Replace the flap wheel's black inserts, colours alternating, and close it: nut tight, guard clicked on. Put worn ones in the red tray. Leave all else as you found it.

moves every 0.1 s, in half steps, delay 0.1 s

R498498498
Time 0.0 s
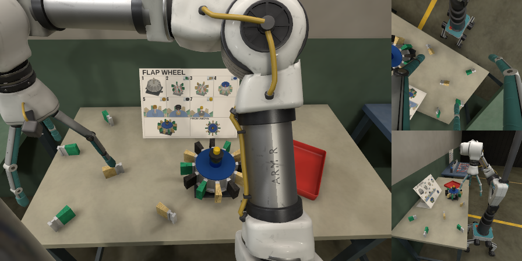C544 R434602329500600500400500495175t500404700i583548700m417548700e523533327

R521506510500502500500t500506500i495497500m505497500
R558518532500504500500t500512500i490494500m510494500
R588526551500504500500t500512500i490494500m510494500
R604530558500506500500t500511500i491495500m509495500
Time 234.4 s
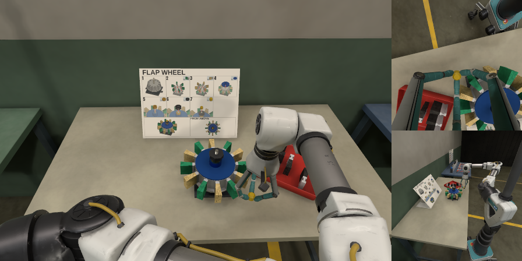C544 R545659347500600500425500566016t500485698i513508699m488507699e541577258

R437428578i484490494e523482584
R435432582
R432440585
R432452585
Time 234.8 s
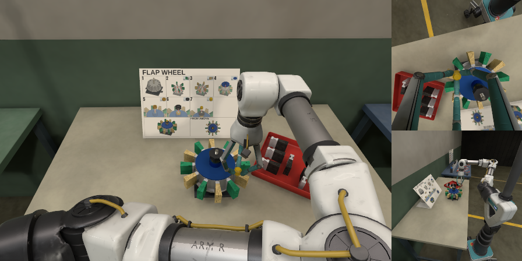C544 R535646361500600500425500566016t500485698i513508699m488507699e545573272

R433478581
R442500571e514514589
R461508545
R481504520
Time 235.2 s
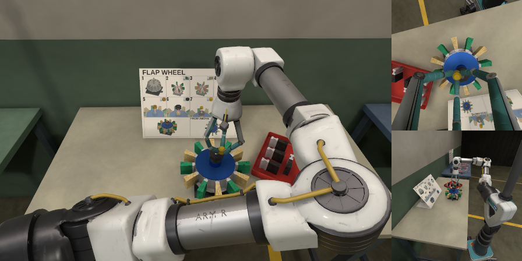C544 R523641376500600499425501566016t500485698i513508699m488507699e547572290

R495498502502502501500
hold
R497496497502500501500
R499498497
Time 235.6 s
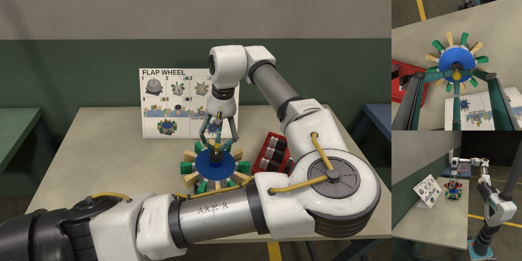C544 R521642379500600500425500566016t500485698i513508699m488507699e548573294

R499500497
R501504498
R501508498499500502500
R499508497
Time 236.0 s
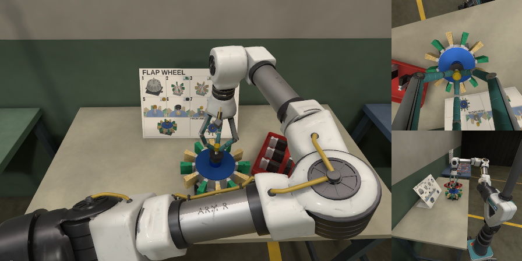C544 R521642379500600500425500566016t500485698i513508699m488507699e548573293

R499508497
R499508497
hold
hold
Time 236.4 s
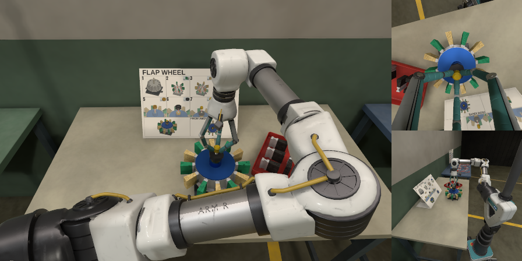C544 R521644379499600500425499566016t500485698i513508699m488507699e548573294

hold
hold
hold
R498498495
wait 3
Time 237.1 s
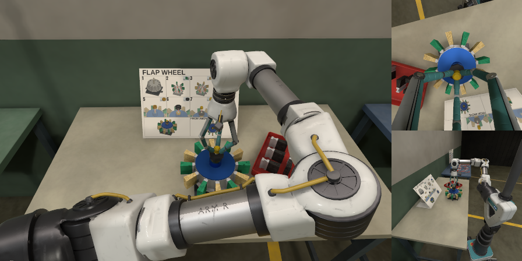C544 R521645379499600500425499566016t500485698i513508699m488507699e548573293

R499500497t500515496i480487492m519488492
R499502497t500523491i470481485m529483485
R499506497t500524491i469480485m530482485
R499508497t500523491i470481485m529482485
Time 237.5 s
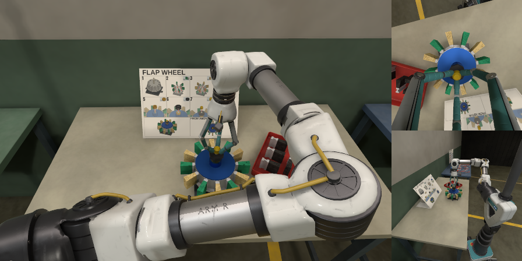C544 R521646379499600500425499566016t500486698i513507699m489507699e548573293

R499510497
R497512497t500522492i471481486m528483486
R497514497
R497518497t500522492i470481485m529483486
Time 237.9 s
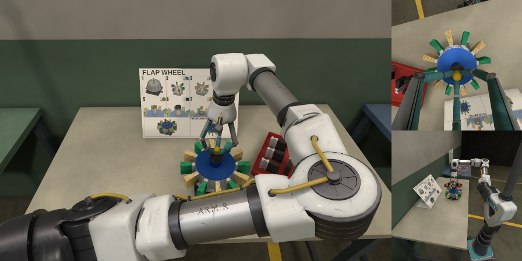C544 R521647379499600500425499566015t500486698i513507698m489506698e548574293

hold
hold
R498506495t500524491i468483485m530484485
R498498495
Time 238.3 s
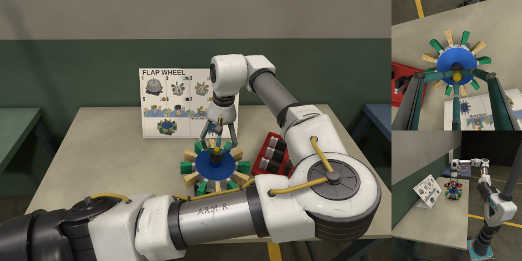C544 R521647379499600500425499566014t500487698i513507698m489505698e548574293

R497492497
R497488497
R497486497
Rt500522491i469481485m530484485
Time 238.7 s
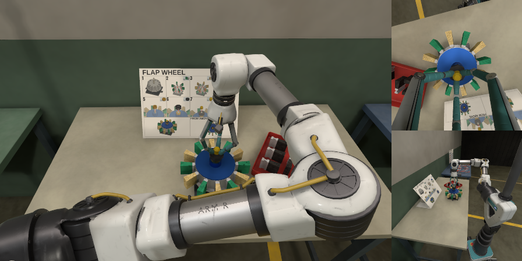C544 R521647379499600500425499566014t500487698i513508699m489506698e548573293

hold
Rt500521492i470481485m529484486
hold
Rt500516494i478486490m522488490
Rt500505498i492495497m508496497
Rt500499500i501500500m499500500
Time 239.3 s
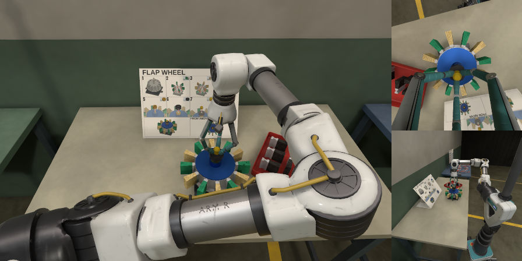C544 R521647379499600500425499566015t500487698i513508699m489506698e548573293

Rt500499500i501501500m499501500
Rt500499500i501501500m499501500
Rt500499499i501501499m499501499
Rt500495500i505502500m495503499
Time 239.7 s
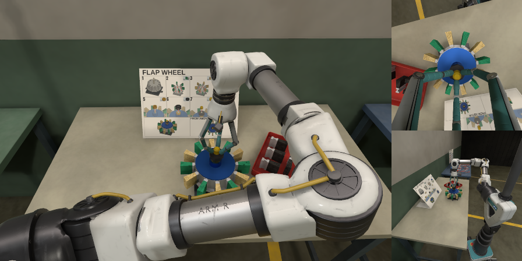C544 R521646379499600500425499566020t500484698i515509699m486507699e548573293

Rt500486501i510505500m488507500
Rt500482502i514508501m485509501
Rt500481501i515509500m484510501
Rt500483500i516509500m485509500
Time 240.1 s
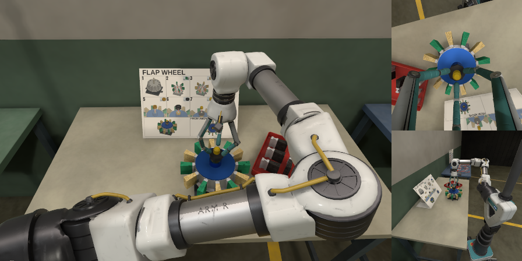C544 R521646379499600500425499566045t500471699i524514699m475514699e548573293

hold
hold
hold
hold
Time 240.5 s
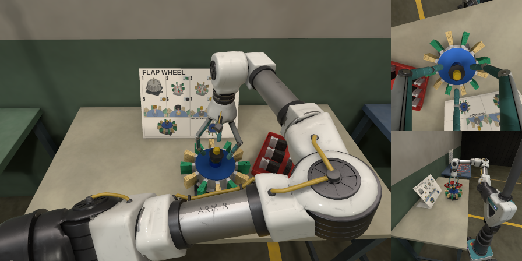C544 R521646379499600500425499566079t500454699i540523699m460523699e548573293

hold
R499492497
R497464497e500502500
R496432494e498496499
R488404482e494486493
R478390470e487470484
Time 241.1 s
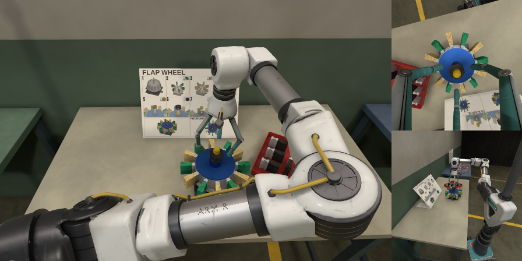C544 R521642379499600500425499566079t500454699i540523699m460523699e547573293

R469384458501500498500e471440469
R463382453e465434464
R462382450
R464388456
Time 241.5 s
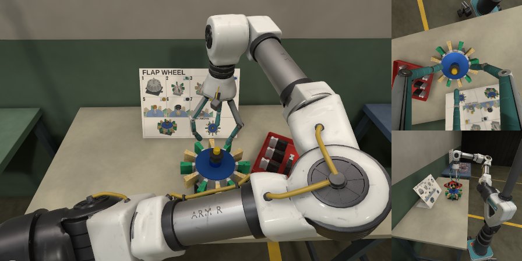C544 R517621373500600500425500566079t500454699i540523699m460523699e543563288

R476424469
R487462484
R496490494
hold
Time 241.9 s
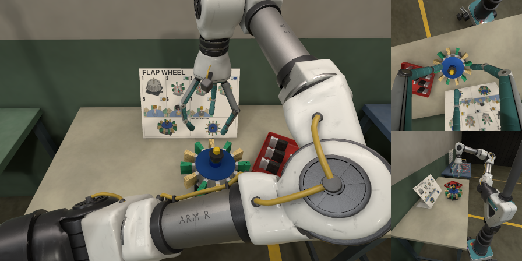C544 R512606367500600501425500566079t500454699i540523699m460523699e539557284

hold
hold
hold
hold
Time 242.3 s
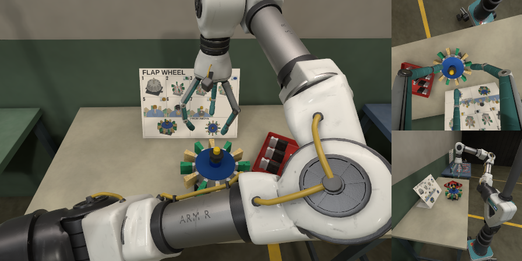C544 R512606367500600500425500566079t500454699i540523699m460523699e539557284

hold
hold
hold
hold
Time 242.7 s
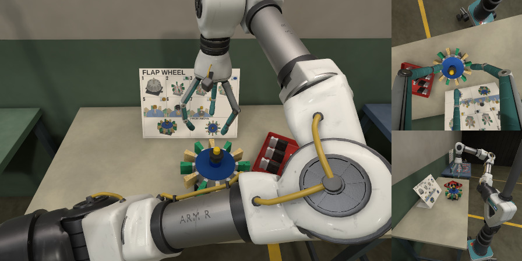C544 R512606367500600500425500566079t500454699i540523699m460523699e539557284

hold
hold
hold
hold
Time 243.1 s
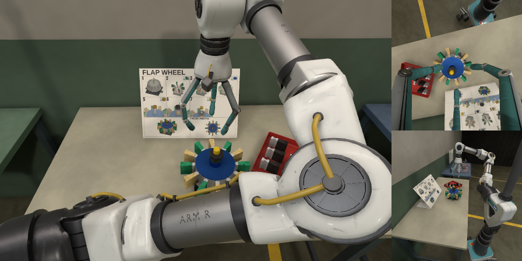C544 R512606367500600500425500566079t500454699i540523699m460523699e539557284

done
